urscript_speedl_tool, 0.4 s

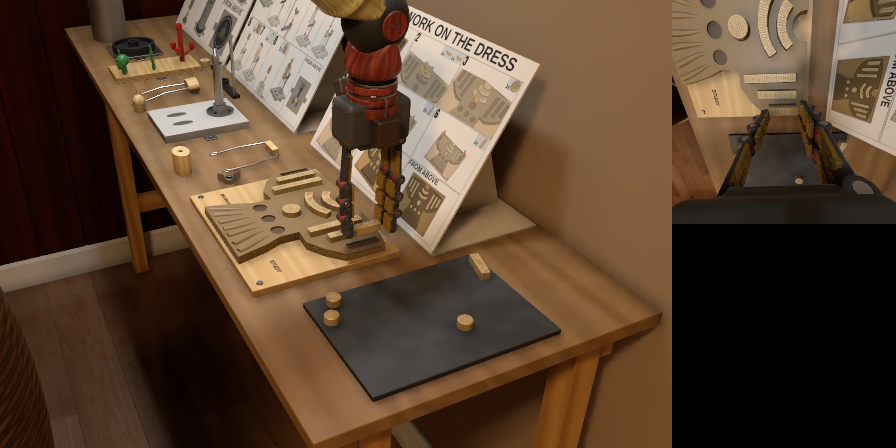R 44 511 863, -1 100 0, 89 1 45, 47. Camera 579, 0 52 86, 100 0 0

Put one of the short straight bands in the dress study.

speedl(in_tool([-0.003, -0.001, 0.004, 0.00, 0.00, 0.00]), a=5)
rq_move(182)
